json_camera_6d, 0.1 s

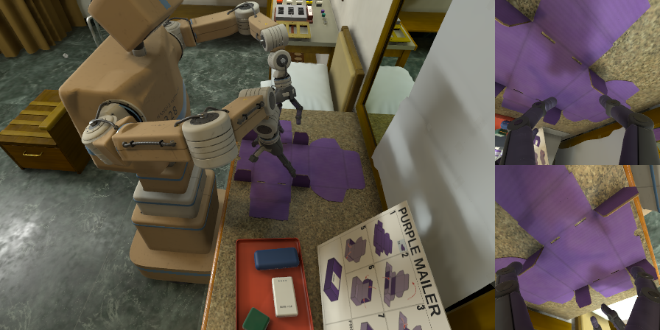R 86 -18 940, 16 44 88, -71 -57 41, 126, tips 0 -89 136, 0 89 138. L 159 -149 1038, 22 87 43, 81 -41 42, 66, tips 0 42 146, 0 -40 147. Base. Camera 785, 0 -66 -75
{"right": {"position": [0.086, -0.018, 0.940], "rotation": [-0.689, 0.690, -0.220, -0.707, -0.575, 0.412], "gripper": 0.126, "thumb": [0.000, -0.089, 0.136], "index": [0.000, 0.089, 0.138]}, "left": {"position": [0.159, -0.149, 1.038], "rotation": [-0.541, -0.257, 0.800, 0.811, -0.411, 0.416], "gripper": 0.066, "thumb": [0.000, 0.042, 0.146], "index": [0.000, -0.040, 0.147]}, "base": [0.000, 0.000, 0.000]}

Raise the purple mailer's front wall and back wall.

{"right": {"position": [0.087, -0.014, 0.944], "rotation": [-0.852, 0.496, -0.171, -0.503, -0.682, 0.530], "gripper": 0.126, "thumb": [0.000, -0.089, 0.136], "index": [0.000, 0.089, 0.137]}, "left": {"position": [0.187, -0.151, 1.041], "rotation": [-0.739, -0.146, 0.658, 0.604, -0.575, 0.552], "gripper": 0.067, "thumb": [0.000, 0.042, 0.146], "index": [0.000, -0.042, 0.147]}, "base": [0.000, 0.000, 0.000]}
